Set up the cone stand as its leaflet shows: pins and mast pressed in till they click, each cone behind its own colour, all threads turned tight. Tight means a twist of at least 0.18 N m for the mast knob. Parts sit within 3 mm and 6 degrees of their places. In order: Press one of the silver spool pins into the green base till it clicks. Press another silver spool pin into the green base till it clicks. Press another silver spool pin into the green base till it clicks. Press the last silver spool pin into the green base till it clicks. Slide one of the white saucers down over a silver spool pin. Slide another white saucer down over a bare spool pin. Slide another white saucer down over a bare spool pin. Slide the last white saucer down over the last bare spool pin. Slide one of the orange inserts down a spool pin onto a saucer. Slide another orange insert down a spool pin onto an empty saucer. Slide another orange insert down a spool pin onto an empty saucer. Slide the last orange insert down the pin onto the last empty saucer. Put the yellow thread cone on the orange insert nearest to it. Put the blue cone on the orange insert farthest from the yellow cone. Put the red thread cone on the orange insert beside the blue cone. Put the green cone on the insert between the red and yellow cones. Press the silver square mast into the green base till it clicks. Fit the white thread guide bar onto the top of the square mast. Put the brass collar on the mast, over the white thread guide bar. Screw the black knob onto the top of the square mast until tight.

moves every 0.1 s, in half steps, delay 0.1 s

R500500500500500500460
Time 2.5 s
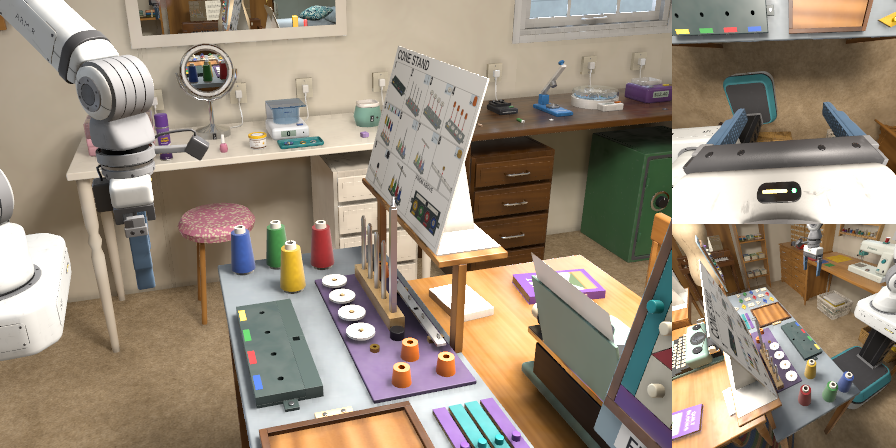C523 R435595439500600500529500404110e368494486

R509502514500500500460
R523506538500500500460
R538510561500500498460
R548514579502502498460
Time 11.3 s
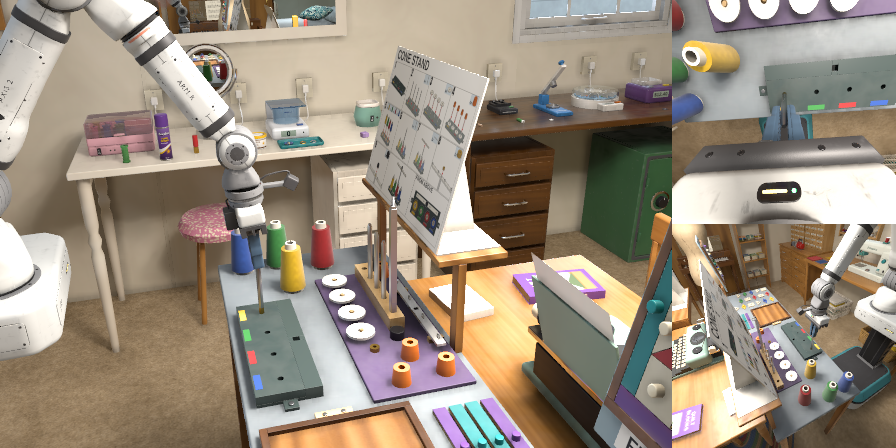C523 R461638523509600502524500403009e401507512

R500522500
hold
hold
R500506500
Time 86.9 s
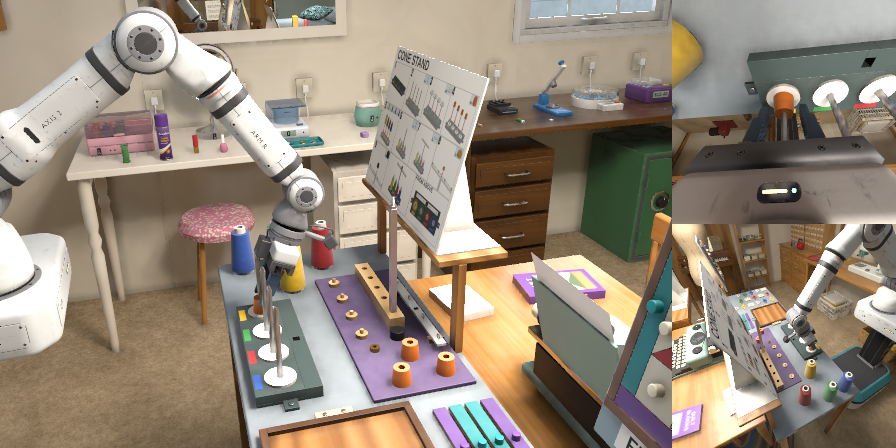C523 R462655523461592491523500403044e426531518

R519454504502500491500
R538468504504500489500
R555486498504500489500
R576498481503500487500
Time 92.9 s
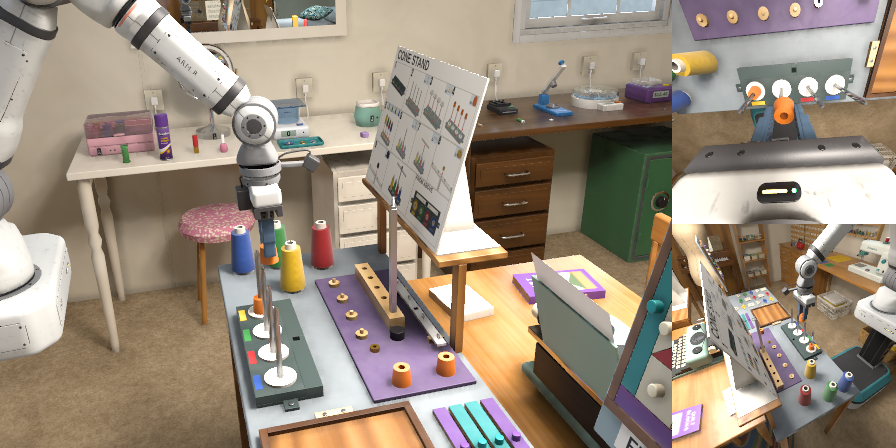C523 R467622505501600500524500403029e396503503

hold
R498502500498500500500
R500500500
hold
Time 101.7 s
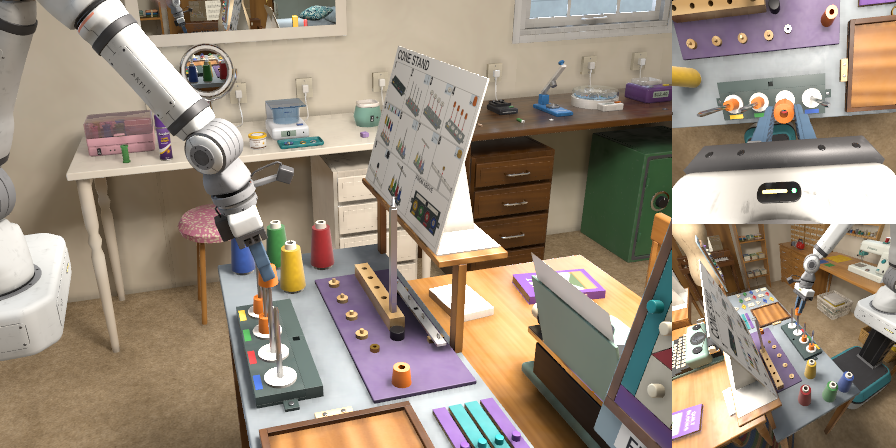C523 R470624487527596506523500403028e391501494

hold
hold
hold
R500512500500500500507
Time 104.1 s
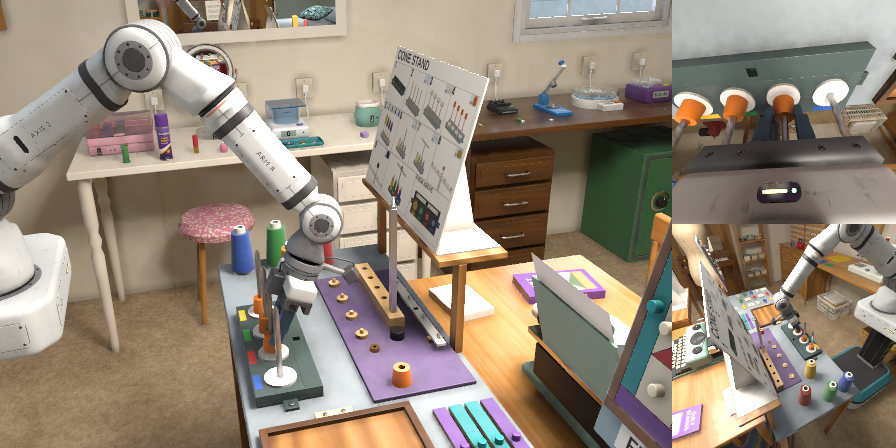C523 R470656487461591490523500403027e430535497

hold
hold
R500500500500500500517
hold
hold
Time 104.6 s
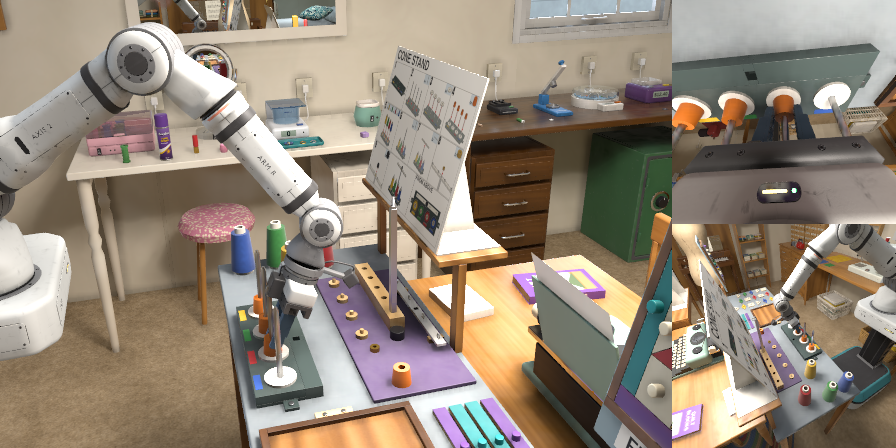C523 R470657487461591490523500403027e430536497

hold
hold
R500500500
R500492500
R500476500
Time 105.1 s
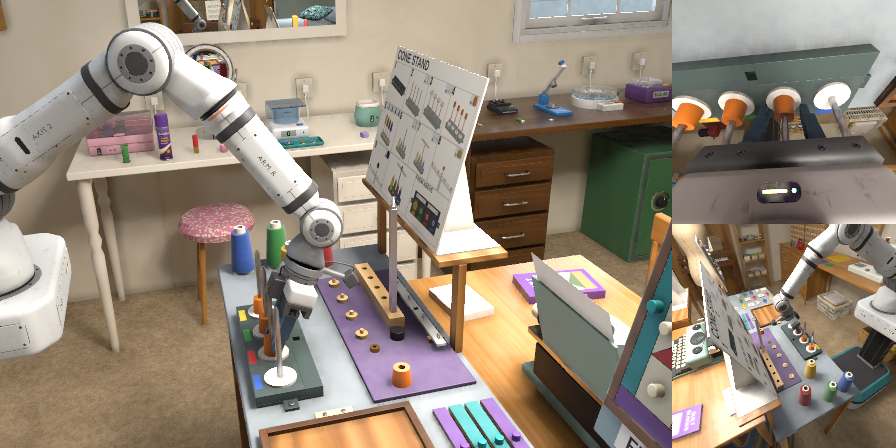C523 R470657487461591490523500403044e430535497

R505466497502500500500
R519464494502500498500
R544470486503500493500
R571478476502500491500
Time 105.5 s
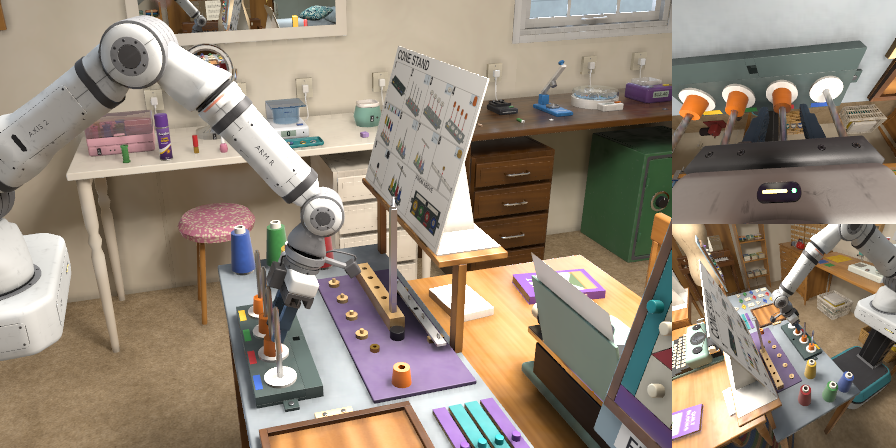C523 R472651486462592491523500403044e428533497

R588488470502500489500
R595496469502500489500
R597500468504500489500
R599502466503498487500
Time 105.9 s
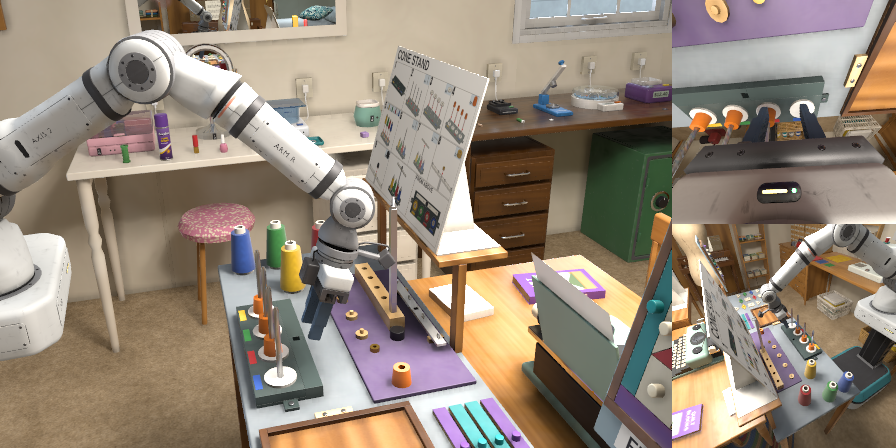C523 R489648481468595492523500403044e433540493

R599506466503498487500
R597510468501500487500
R592516469501500487500
R582522472502500489500
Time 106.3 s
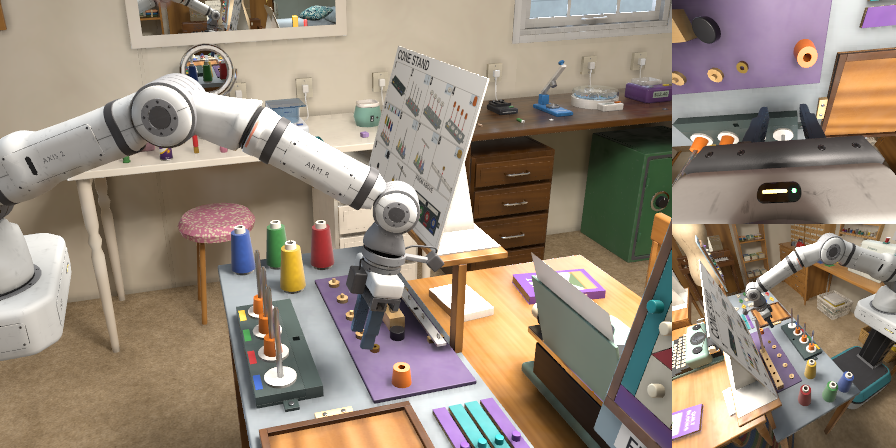C523 R511649473476597494524500403044e440557489

R559528479502500491500
R534532488501500494500
R516524497501500496500
hold
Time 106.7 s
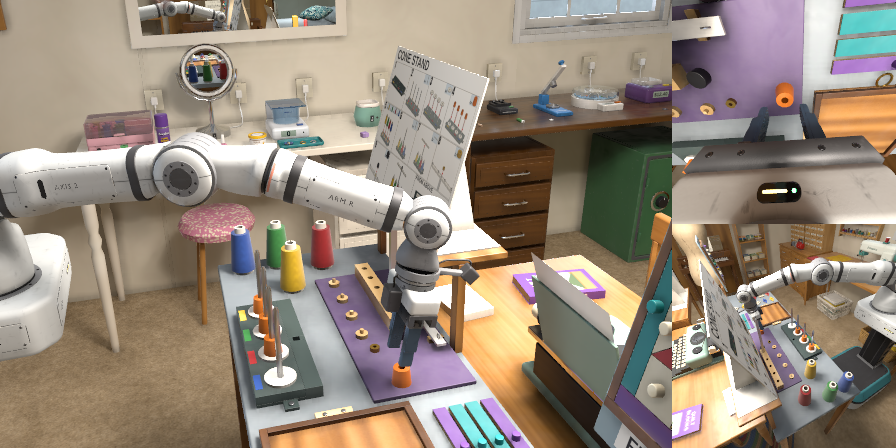C523 R524654468482598496524500403044e445578486

R500502500500500498500
hold
hold
hold
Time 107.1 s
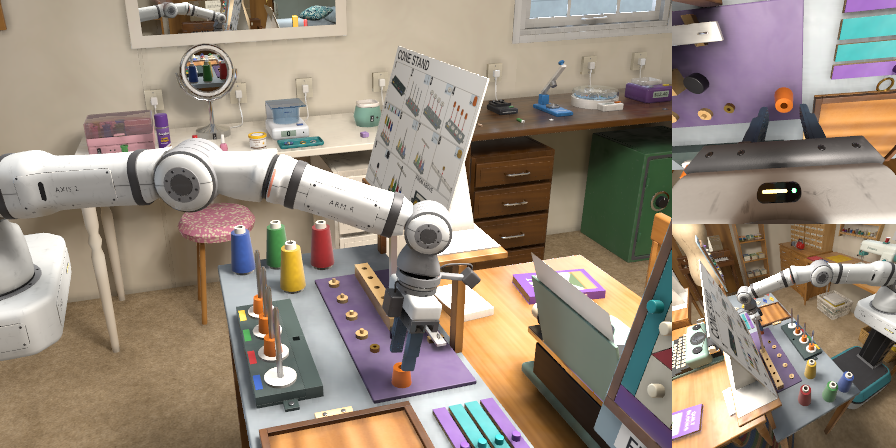C523 R525655468483599496524500403044e445579486

R500524500
R500546500
R500538500
hold
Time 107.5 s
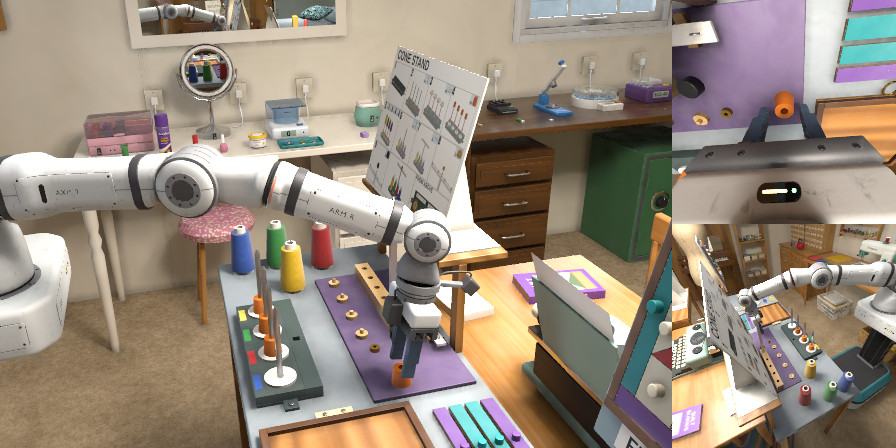C523 R525661468483599496524500403044e445582486

hold
hold
R500500500500500500480
R500500500
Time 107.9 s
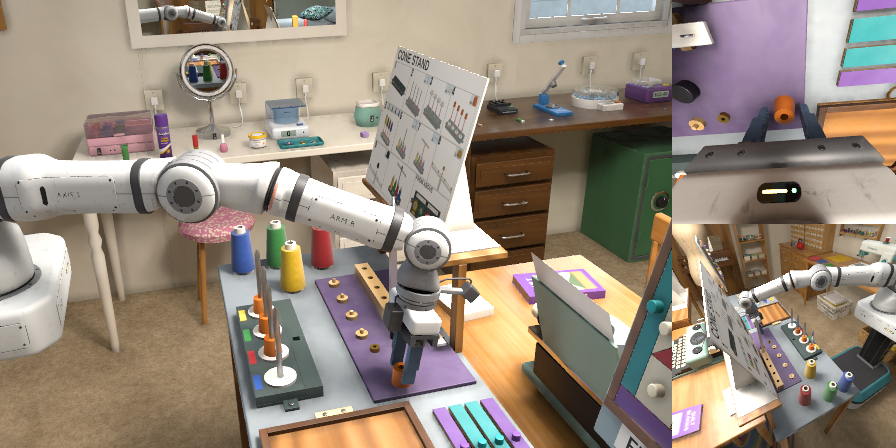C523 R525662468483599496524500403044e445583486

hold
hold
hold
hold
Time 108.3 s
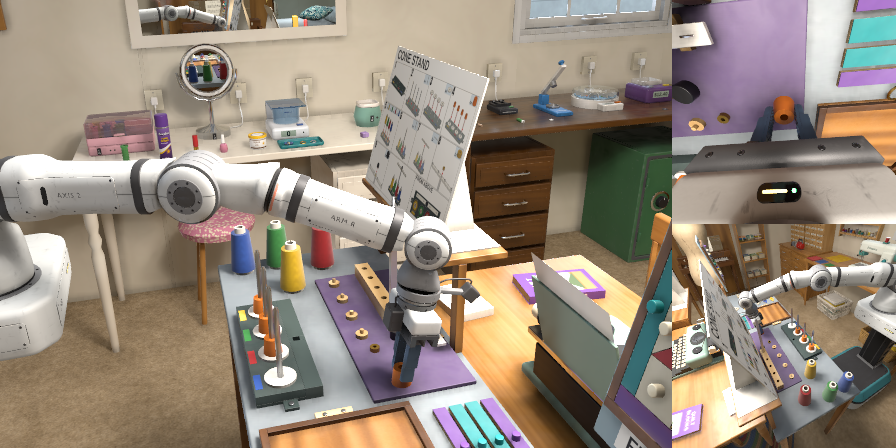C523 R525662468483599496524500403029e445584486

hold
R500494500
R498488498
R489468494
R475448487
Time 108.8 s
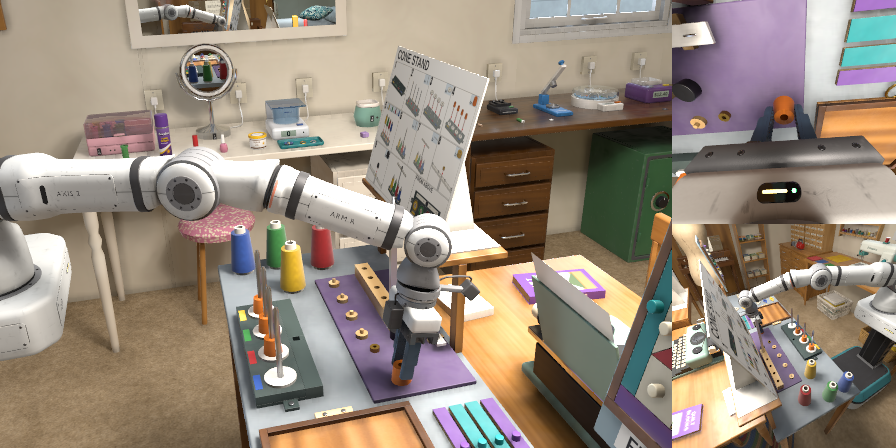C523 R524660468483599496524500403029e445582486

R456432477
R438430469
R427434467
R422438470
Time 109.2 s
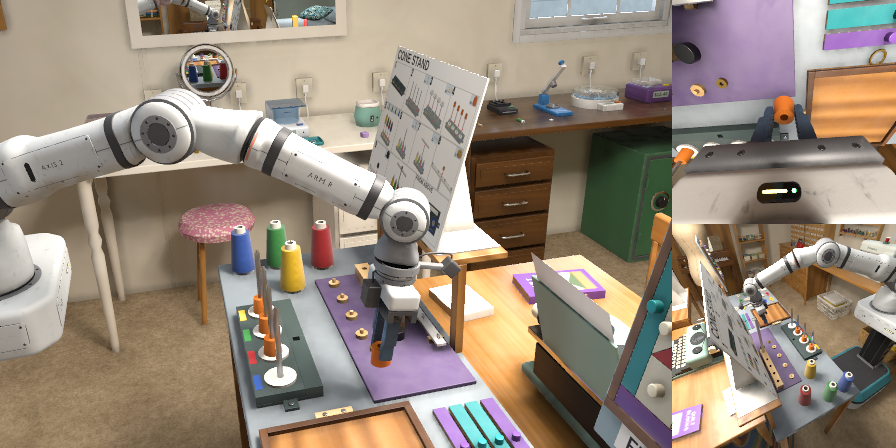C523 R514647463484599496524500403029e440559484

R420438479
R418436492
R419436506
R420438518
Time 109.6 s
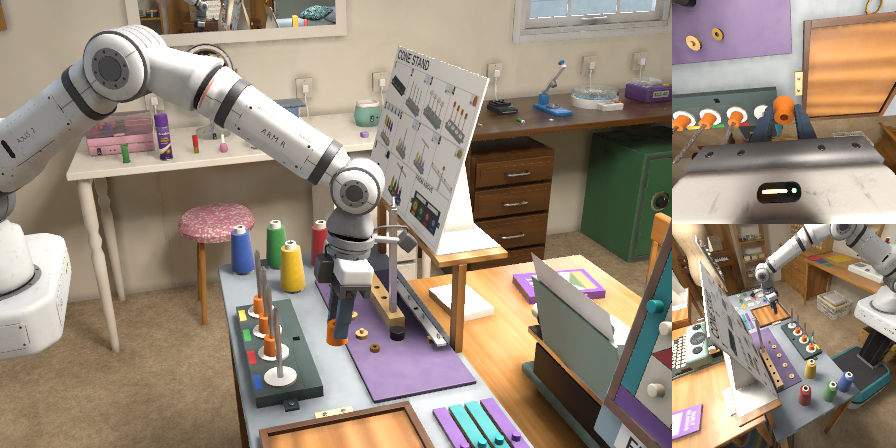C523 R496633460484599496524500403029e428535482

R423444530
R428450534
R439466532
R454484525
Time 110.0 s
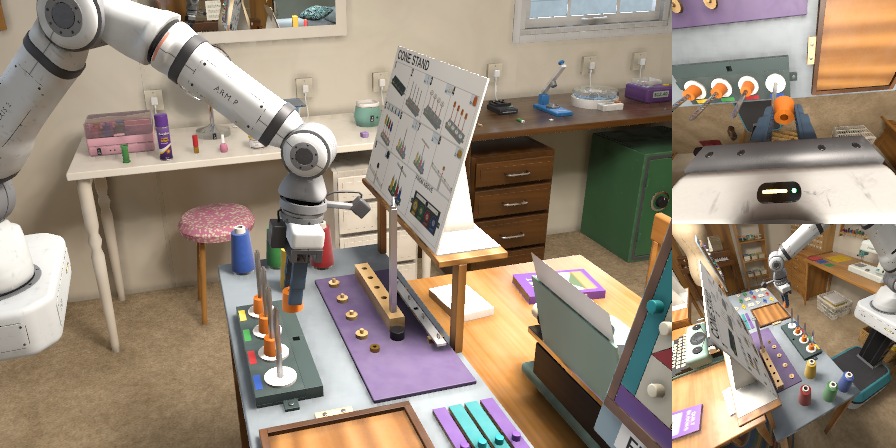C523 R480622466484599495524499403029e414518486

R470504515
R486516509
R495514503
hold
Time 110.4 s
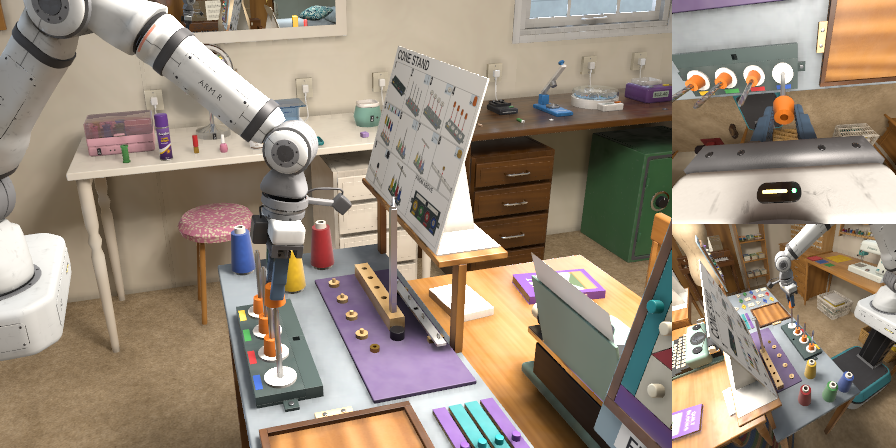C523 R474623469484599496524500403029e409513488

hold
hold
R502510502500502500507
R500524502
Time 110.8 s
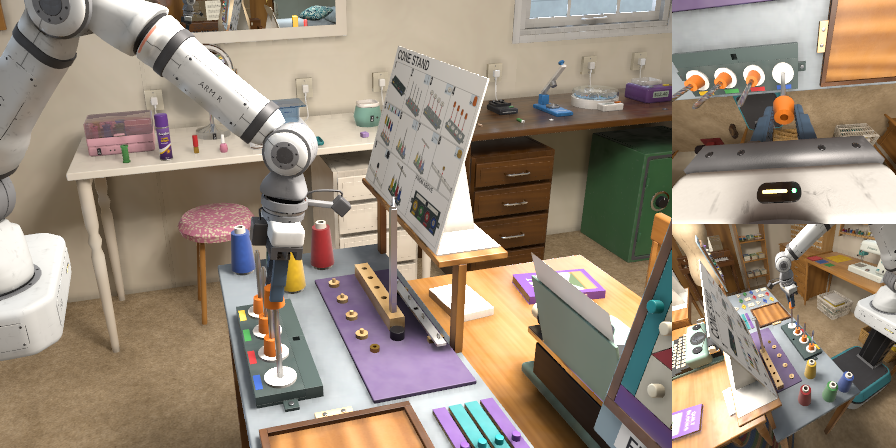C523 R474624469484599496524500403029e409514488

R500540500500500500500
R500550498500500502500
R500556498497500513500
R500560500493500524500
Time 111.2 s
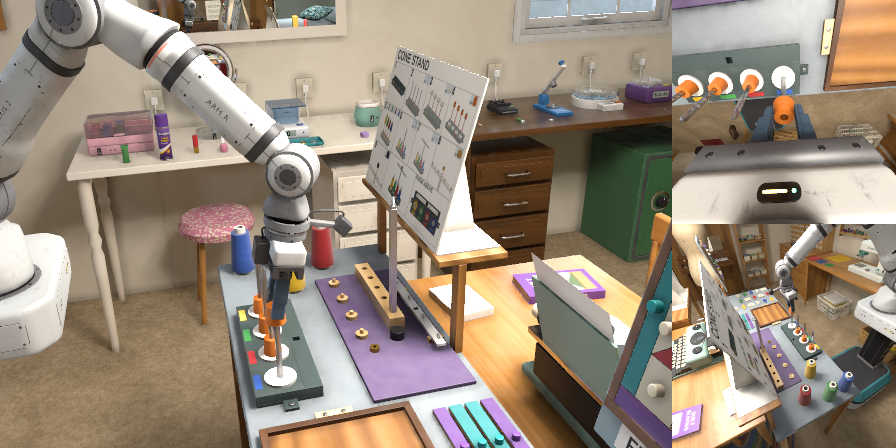C523 R474634469479598495523500403029e416519487

R500562502492500530500
R500562500492500528500
R500568498496498517500
R500572500
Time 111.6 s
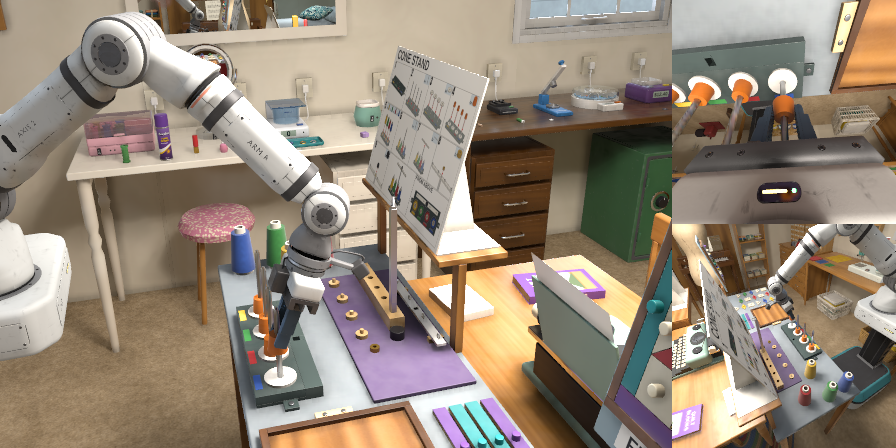C523 R474646469462592491523500403029e426531487

R498556500500500500500
R500534500
R500516500
hold
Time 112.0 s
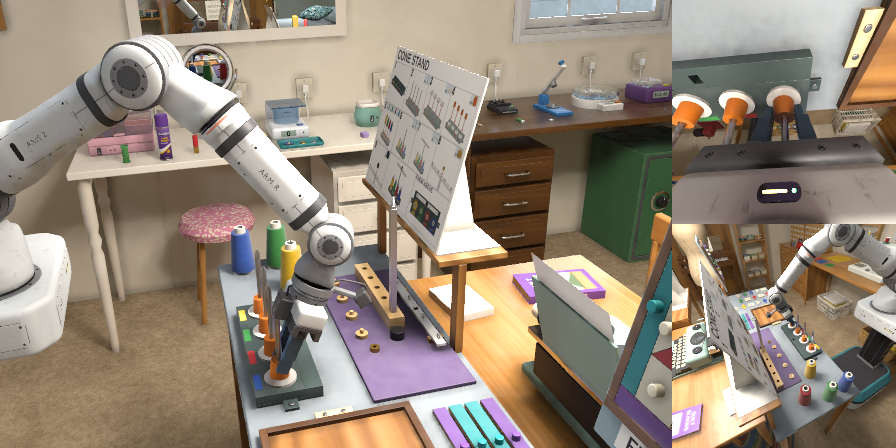C523 R474657469461592491524500403029e431539487

hold
R500498500500500500537
hold
hold
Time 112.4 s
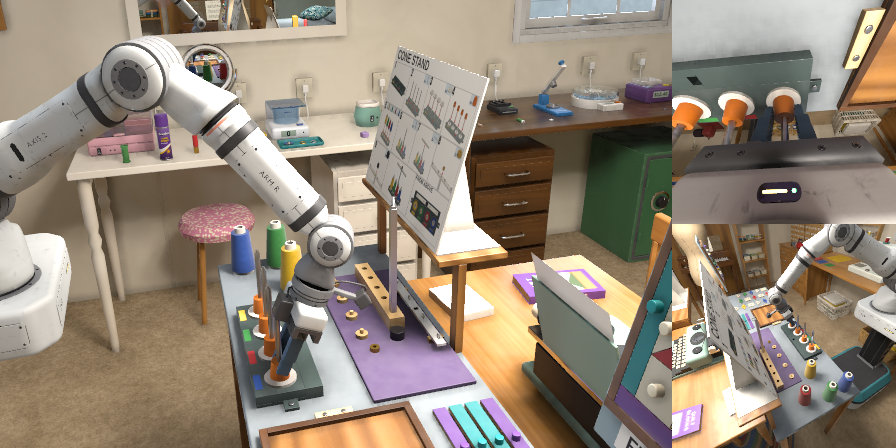C523 R474657469461592491524500403033e432540487

hold
hold
hold
hold
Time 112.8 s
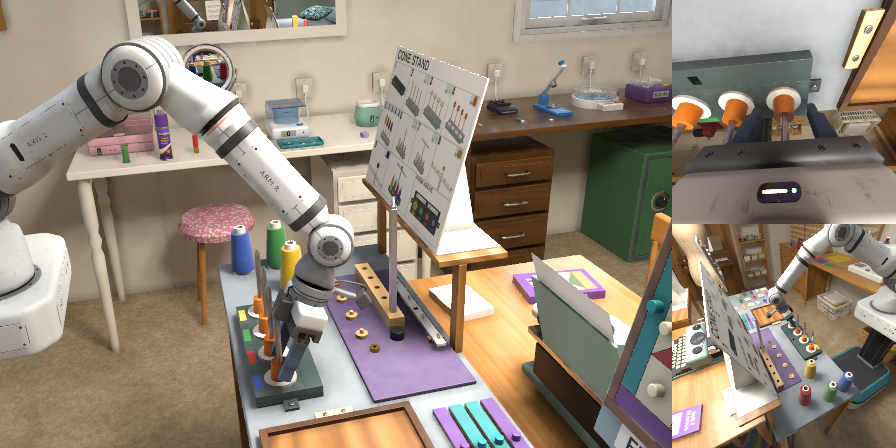C523 R474657469461592491524500403066e432540487

hold
R500498500
R500484500
R500468502
R508456507
R520454514
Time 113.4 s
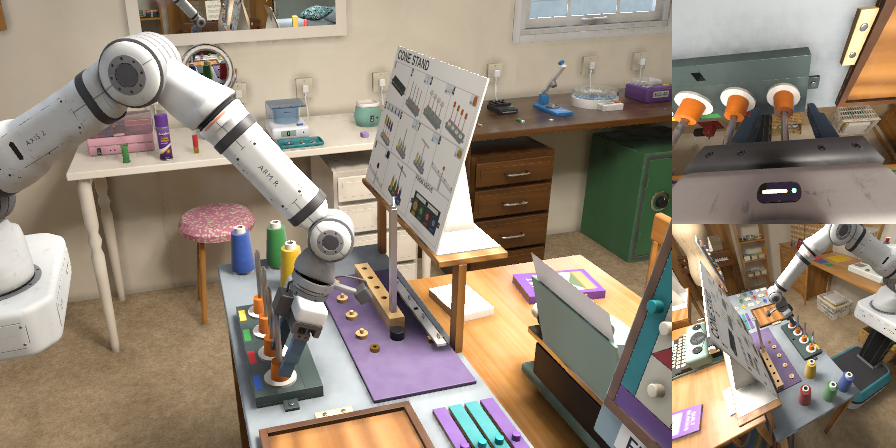C523 R474654469461592491524500403066e430537487

R535464527
R543478544
R535484566
R521484585
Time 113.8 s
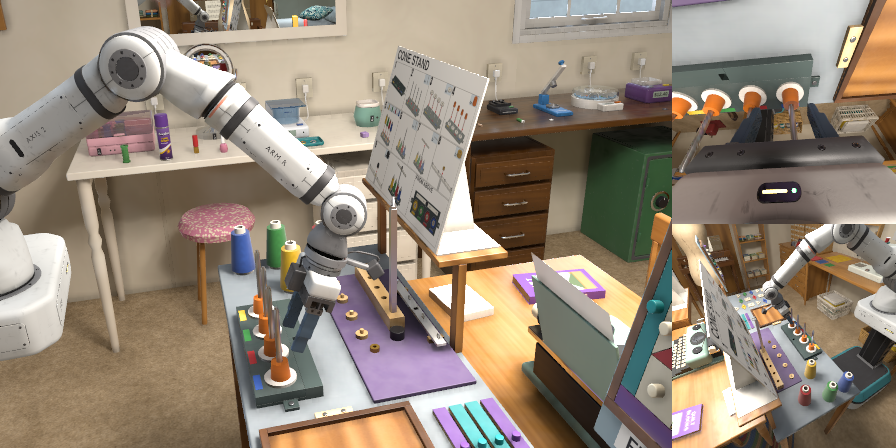C523 R481646475461592491524500403066e431537491

R506482601501500494500
R496482610504500489500
R488480611505500485500
R485480610506500482500
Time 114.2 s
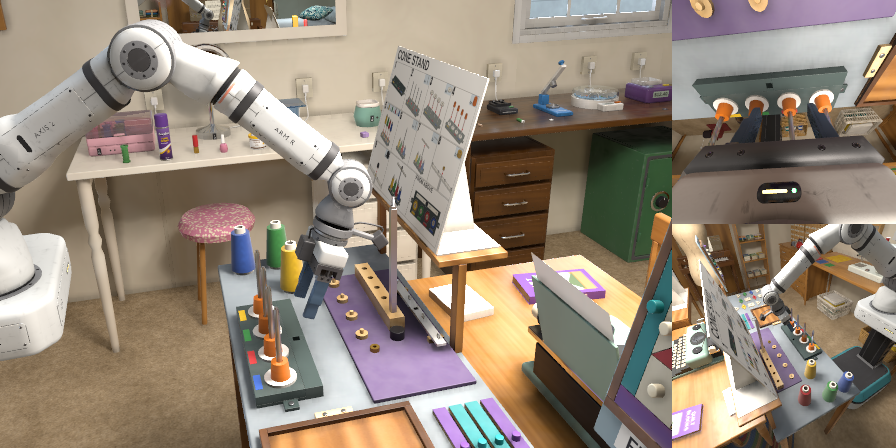C523 R484642496465593491524500403066e429534502

R484480610506500480500
R484482610506500480500
R483482608506500482500
R483482608506500482500
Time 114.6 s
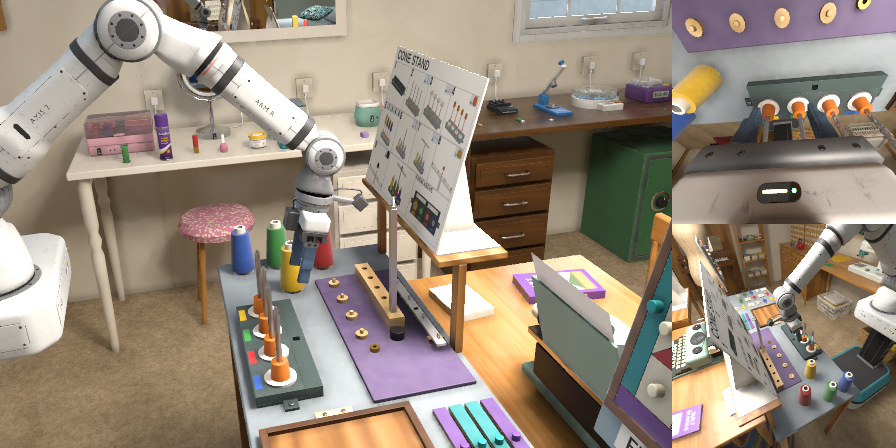C523 R480638520479598494524500403066e421525513

R481482609504500483500
R481486609504500483500
R485496598505500485500
R489506580505500487500
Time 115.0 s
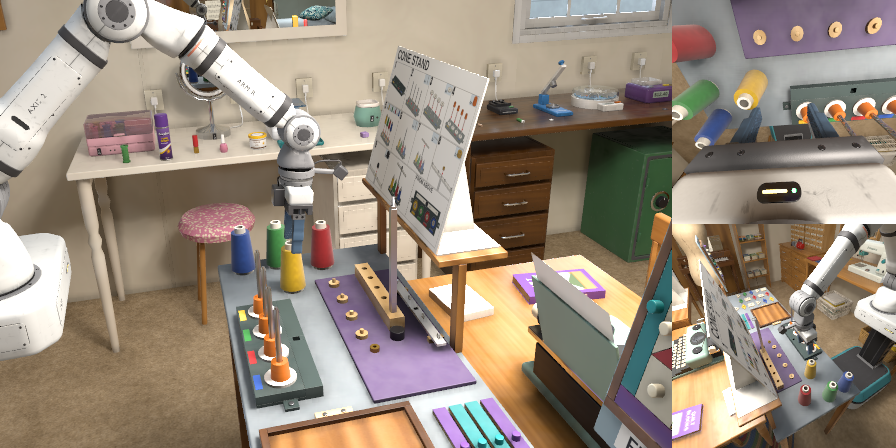C523 R477635544492600497524499403066e413519524

R491518553504500489500
R496524530503500493500
R498516511
hold
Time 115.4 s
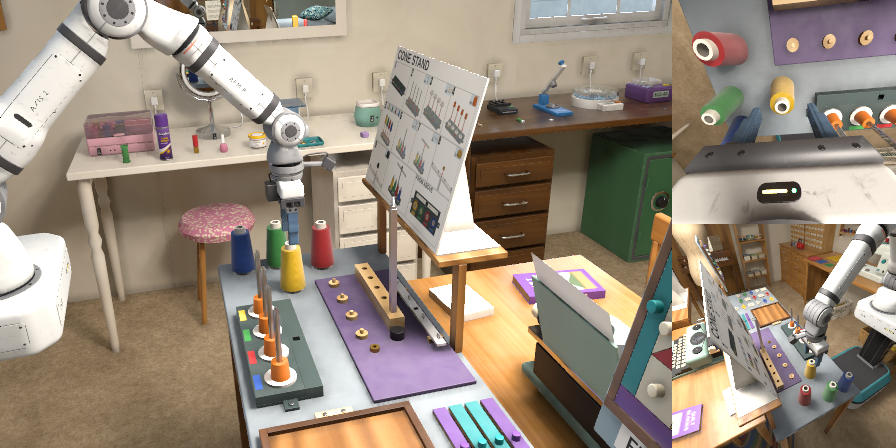C523 R475638556500600499524499403066e411519530

hold
hold
R500500500
R500512500
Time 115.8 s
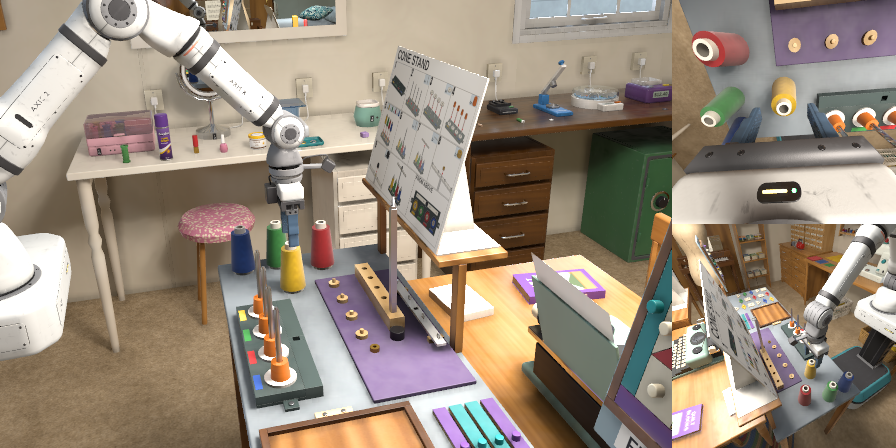C523 R475639557500600500524500403066e411519530

R500530500
R500548500
R500558500
R498552500
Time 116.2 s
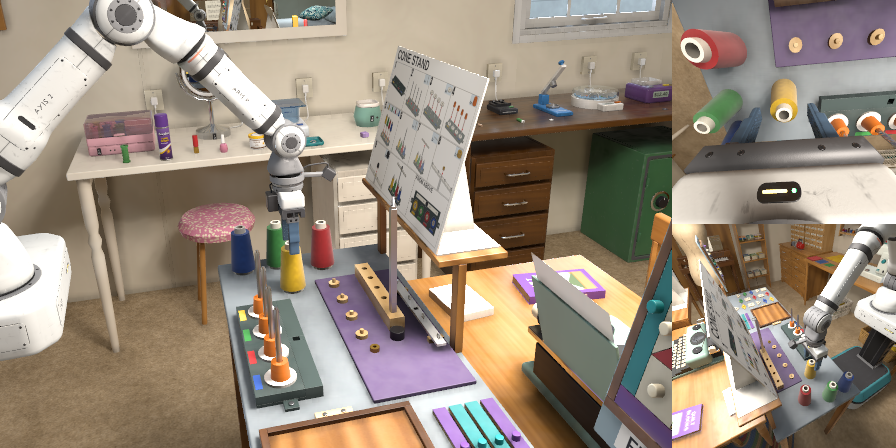C523 R475645557500600500524500403066e414522531

R500542500
R500526500
R500510500
hold
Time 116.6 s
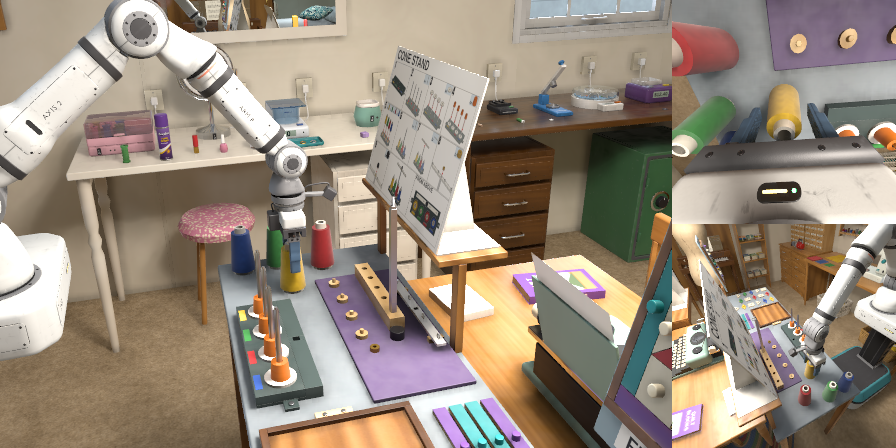C523 R475654557500600500524500403066e418527533

hold
hold
R500500500500500498474
hold
hold
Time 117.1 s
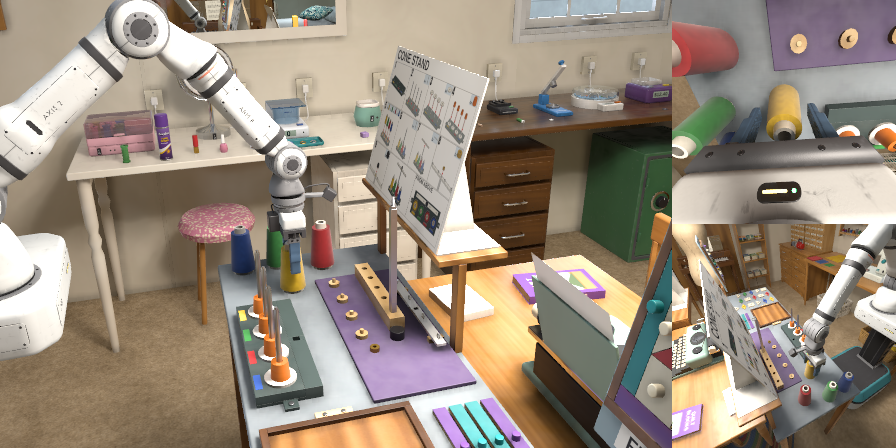C523 R475654557500600500524500403066e418527533

hold
hold
hold
hold
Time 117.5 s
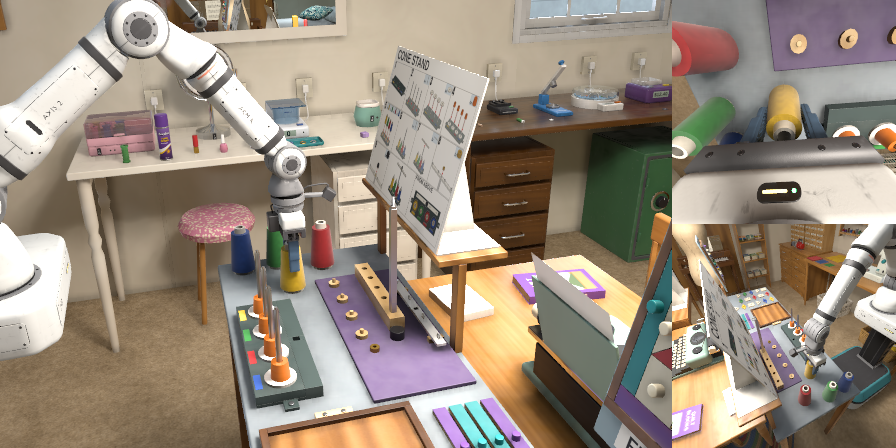C523 R475654557501600500524500403047e418527533

R500496500
R499488496
R499462486
R500436471
R500420453
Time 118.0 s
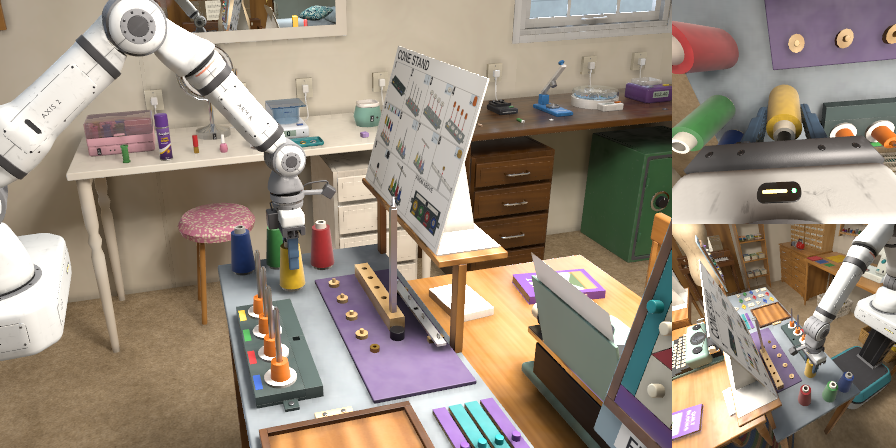C523 R475651556501600500524499403047e416525532

R499416439500500502500
R499418433
R498420429
R496422427
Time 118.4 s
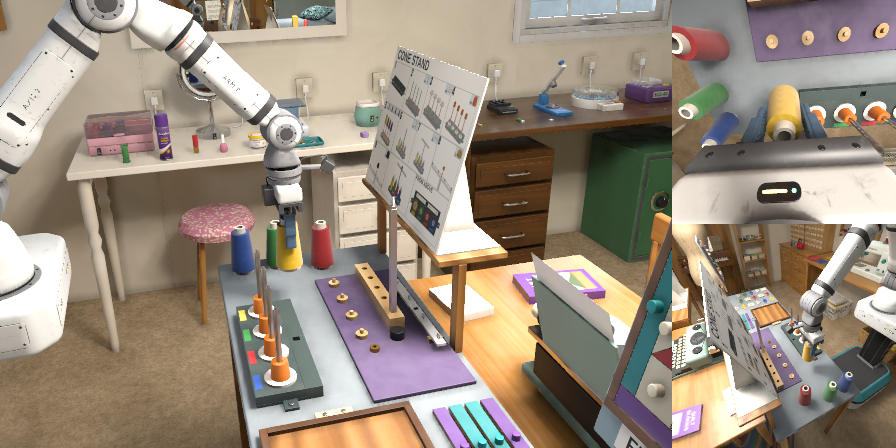C523 R475634544500600500524500403047e408514522

R492422428
R487426433
R481432441
R470446459
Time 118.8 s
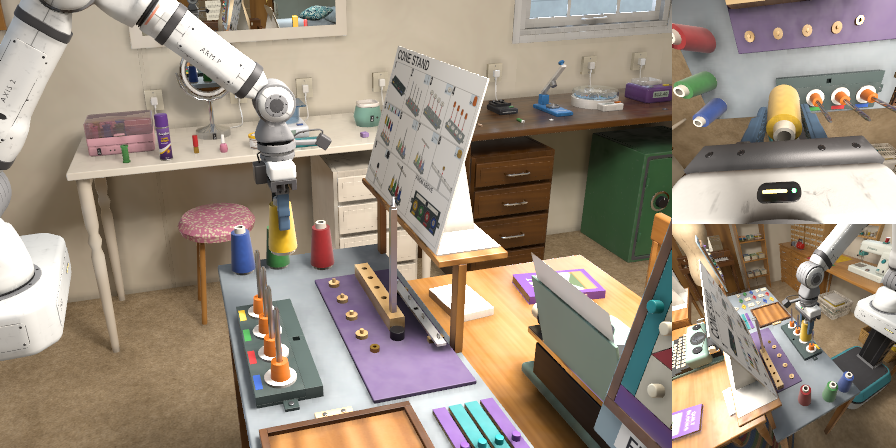C523 R473617528500600500524500403047e399506513

R461464480
R457486493
R459504501
R472520502
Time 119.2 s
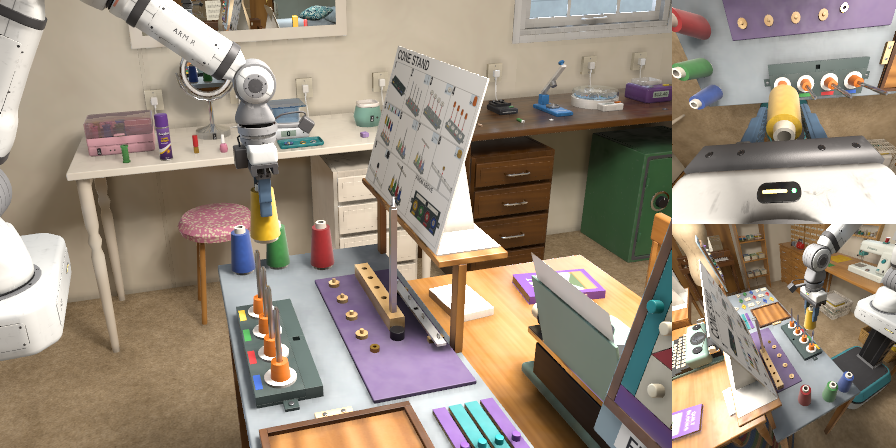C523 R464609523500600500524500403047e388499509

R486526503
R496518501
hold
hold
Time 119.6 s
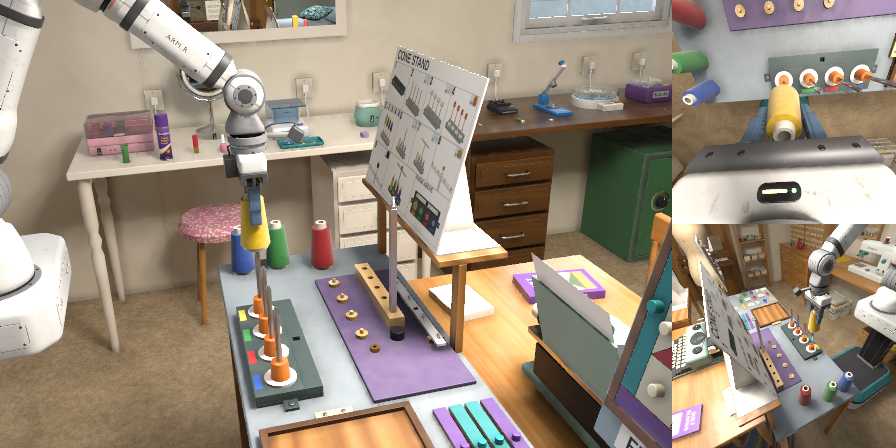C523 R461614523500600500524500403047e389500510

hold
R500530500
R500560500
R500584500
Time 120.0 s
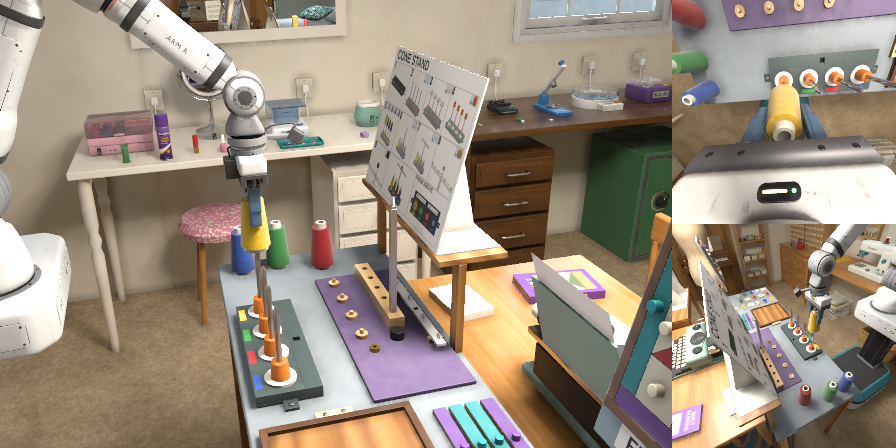C523 R461616523500600500524500403047e390500510

R500592500
R500586500500500500500
R500570500
R498558500
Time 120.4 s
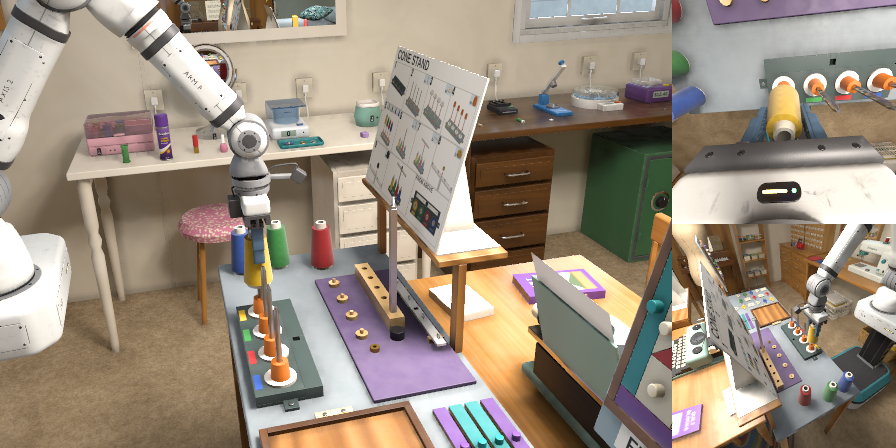C523 R461635523500600500524500403047e401507512

R498548500
R500538500
R500528500
R498514500
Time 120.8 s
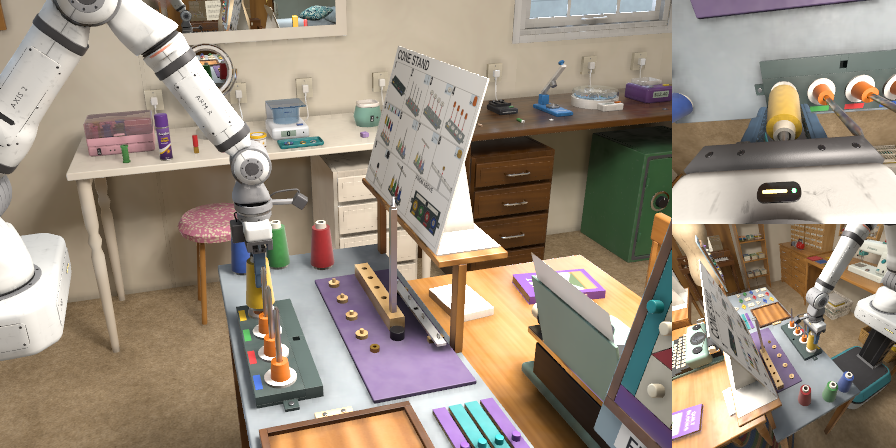C523 R461646523500600500524500403047e408512514

hold
R500498500
hold
hold
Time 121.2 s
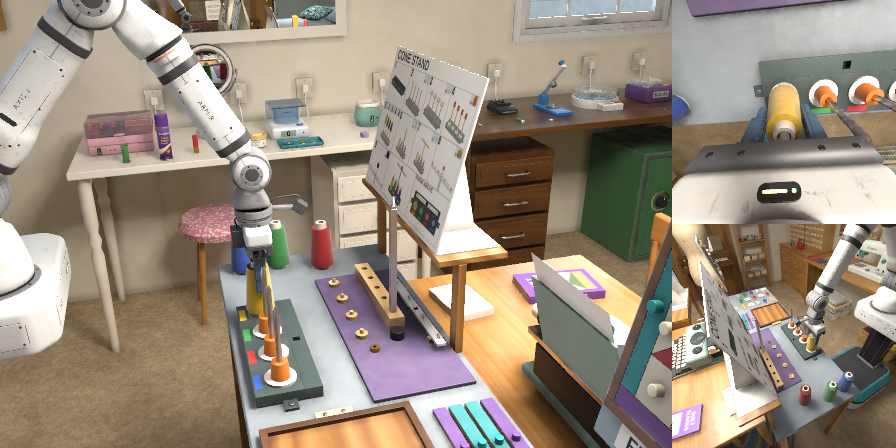C523 R461648523500600500524500403047e409513514

hold
R500500500500500500519
hold
hold
hold
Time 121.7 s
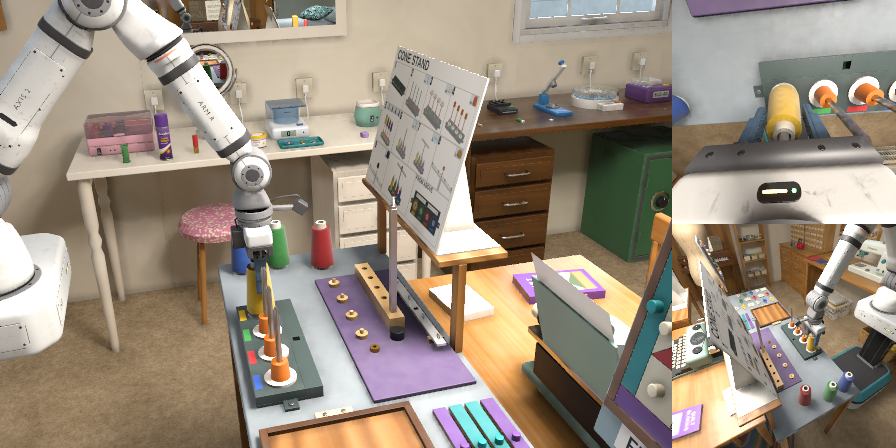C523 R461648523500600500524500403061e409513514

hold
hold
R500480500
R500444500
